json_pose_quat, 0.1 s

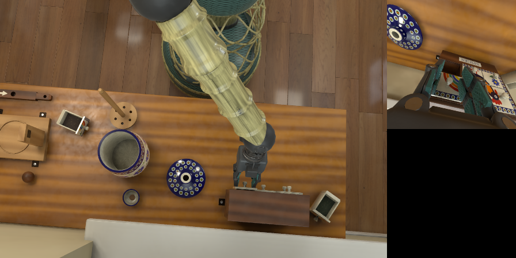R 764 9 150, 43 -6 -90, 14 99 0, 42. Base. Camera 793 -162 1291, -17 2 -99, 7 100 0
{"arm": {"position": [0.764, 0.009, 0.150], "rotation": [0.220, 0.070, 0.973, -0.015], "gripper": 0.042}, "base": [0.000, 0.000, 0.000]}

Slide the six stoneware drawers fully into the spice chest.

{"arm": {"position": [0.769, 0.008, 0.149]}}
